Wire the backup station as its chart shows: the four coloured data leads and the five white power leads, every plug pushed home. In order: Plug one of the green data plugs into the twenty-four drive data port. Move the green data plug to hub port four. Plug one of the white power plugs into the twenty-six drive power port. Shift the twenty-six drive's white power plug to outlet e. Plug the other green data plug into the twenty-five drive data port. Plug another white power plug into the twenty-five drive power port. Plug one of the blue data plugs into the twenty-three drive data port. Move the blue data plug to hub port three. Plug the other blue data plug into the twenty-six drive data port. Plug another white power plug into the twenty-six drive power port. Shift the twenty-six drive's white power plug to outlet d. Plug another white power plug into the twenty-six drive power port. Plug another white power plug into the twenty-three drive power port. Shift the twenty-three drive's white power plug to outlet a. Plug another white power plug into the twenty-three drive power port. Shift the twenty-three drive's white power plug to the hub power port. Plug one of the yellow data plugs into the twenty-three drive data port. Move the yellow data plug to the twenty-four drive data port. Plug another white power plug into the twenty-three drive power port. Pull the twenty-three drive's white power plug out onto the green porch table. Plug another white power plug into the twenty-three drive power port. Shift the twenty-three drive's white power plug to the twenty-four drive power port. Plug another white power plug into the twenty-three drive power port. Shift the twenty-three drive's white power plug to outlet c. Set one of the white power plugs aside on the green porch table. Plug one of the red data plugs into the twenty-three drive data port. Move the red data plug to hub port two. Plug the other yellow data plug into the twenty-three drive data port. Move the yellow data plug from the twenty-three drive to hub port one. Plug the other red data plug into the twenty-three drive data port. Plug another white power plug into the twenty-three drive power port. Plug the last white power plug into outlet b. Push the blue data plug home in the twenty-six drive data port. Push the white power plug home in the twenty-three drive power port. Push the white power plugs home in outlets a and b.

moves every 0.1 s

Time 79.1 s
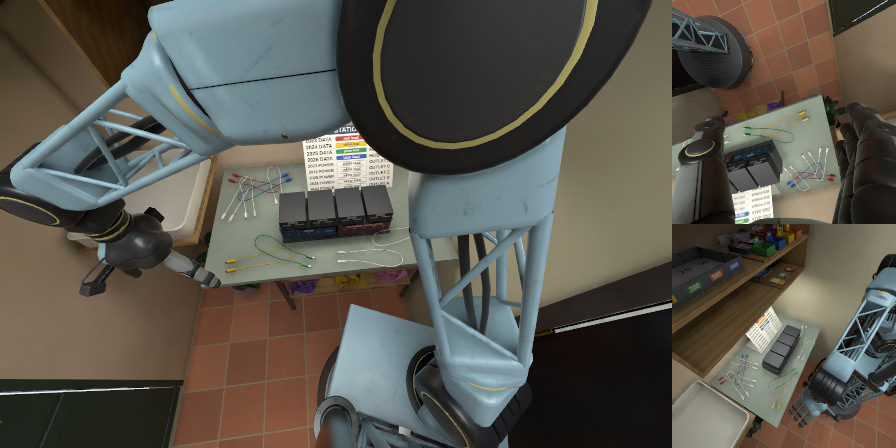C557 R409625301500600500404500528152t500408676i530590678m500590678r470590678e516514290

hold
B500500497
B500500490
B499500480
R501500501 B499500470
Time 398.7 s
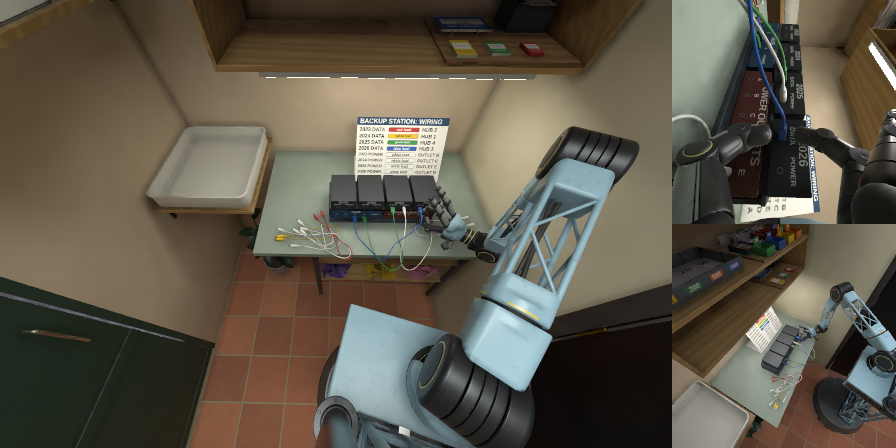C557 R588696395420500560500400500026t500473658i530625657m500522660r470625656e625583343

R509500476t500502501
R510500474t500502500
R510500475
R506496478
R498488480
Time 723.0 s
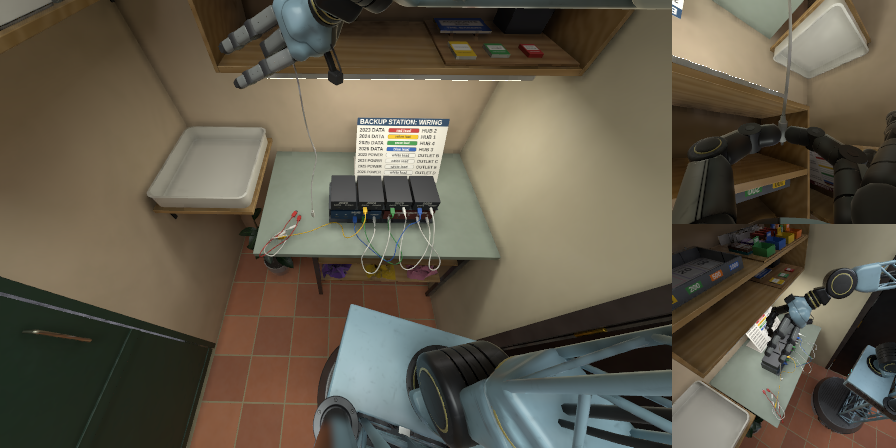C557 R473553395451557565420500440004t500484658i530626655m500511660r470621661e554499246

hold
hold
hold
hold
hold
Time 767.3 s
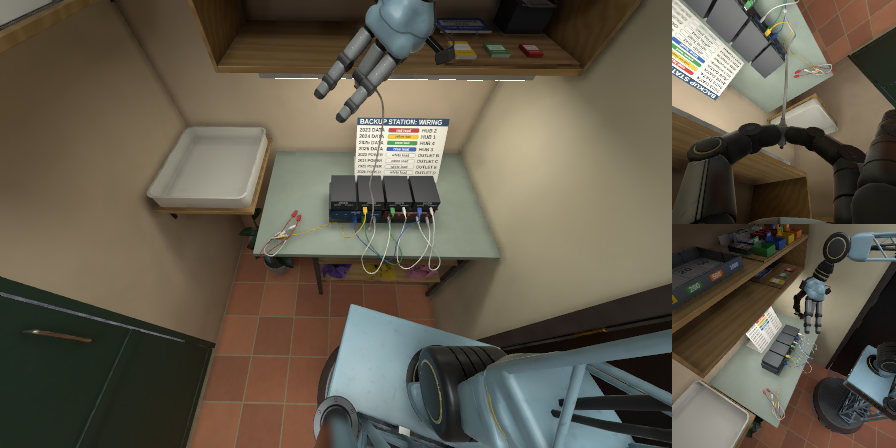C557 R515563382469591529432500427003t500485657i530624657m500511660r470624658e555499248

R464503511507503507500
R463503511507503507500
R463504511507503507500
R463503511508503507500
R463503512508503508500
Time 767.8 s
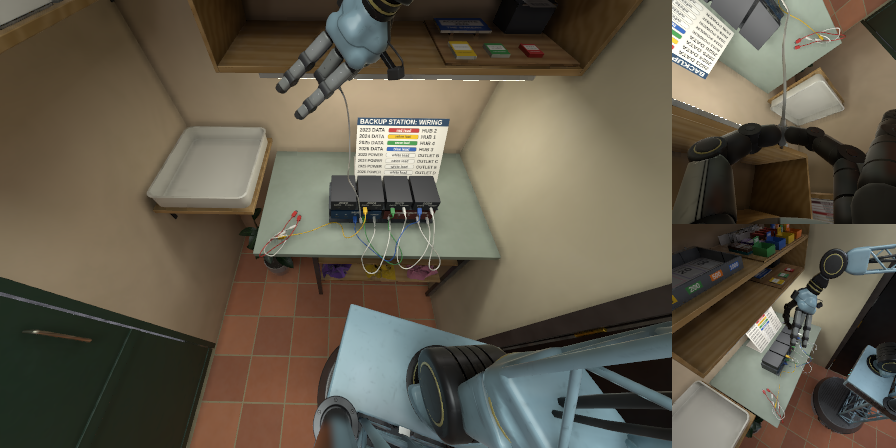C557 R496565388461582541428500431003t500485657i530624657m500511660r470624658e554499249

R463503511508503507500
R464504511508503507500
R465504511508503507500
R469503509507503506500
R473502509506502505500
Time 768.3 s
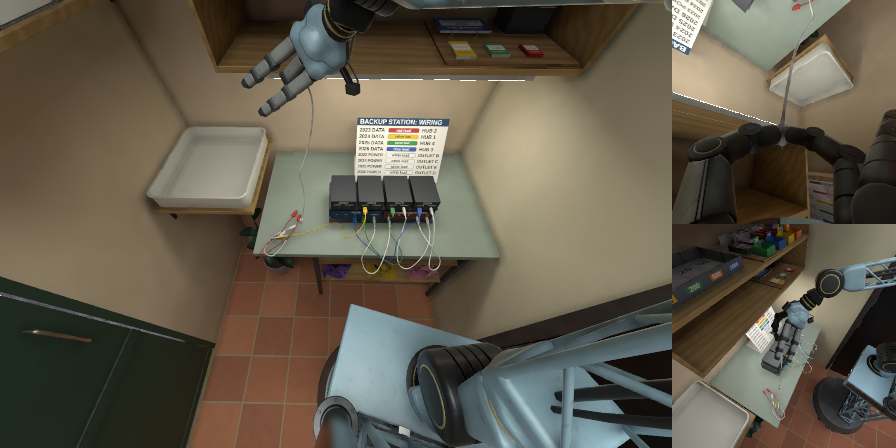C557 R478567394455572552424500435003t500485657i530624657m500511660r470624658e553499252

R477502507505502504500
R481502506505502504500
R486501503504501503500
R491500502
R496500502501500501500
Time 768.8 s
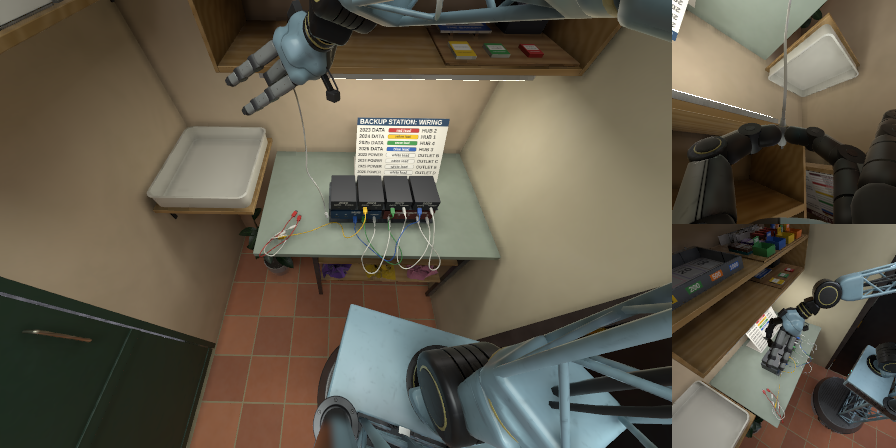C557 R470567396453567557423500436003t500485657i530624657m500511660r470624658e552499255

hold
R500500500
hold
hold
hold
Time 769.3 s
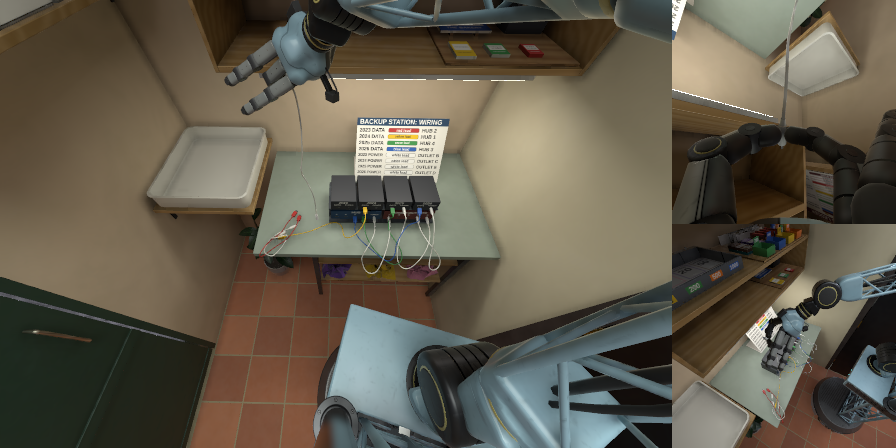C557 R470567396452567557423500436003t500485657i530624657m500511660r470624658e552499255

hold
hold
hold
hold
hold
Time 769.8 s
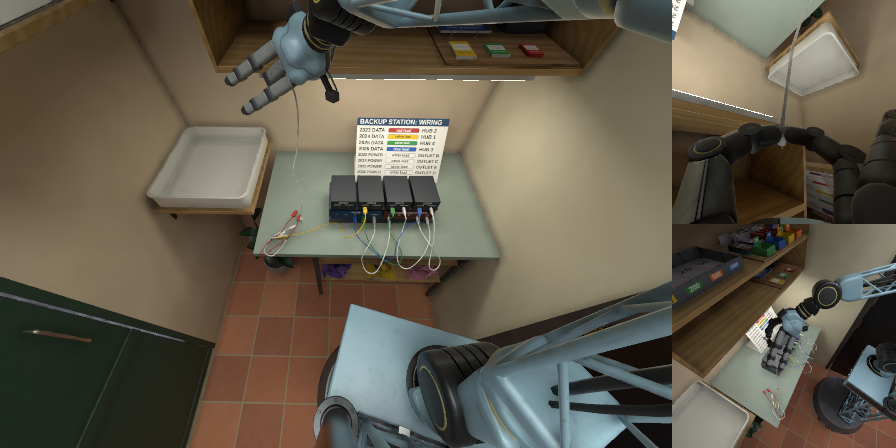C557 R470567396452567557423500436003t500485657i530624657m500511660r470624658e552499255

hold
hold
hold
hold
hold
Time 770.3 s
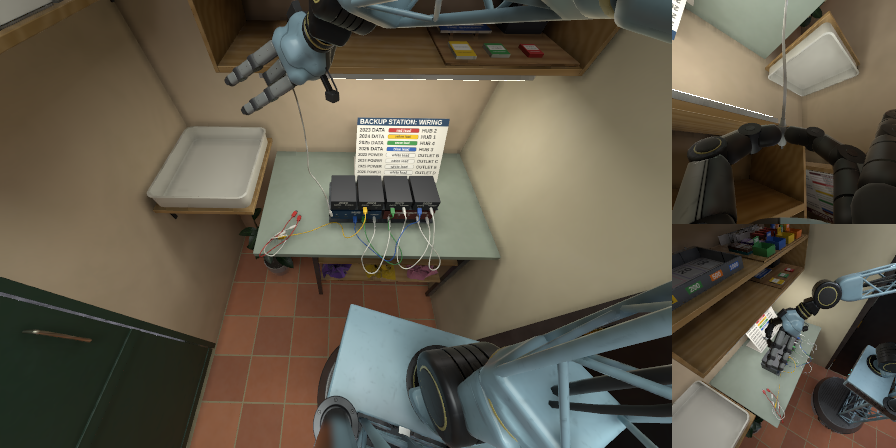C557 R470567396452567557423500436003t500485657i530624657m500511660r470624658e552499255

hold
hold
hold
hold
hold
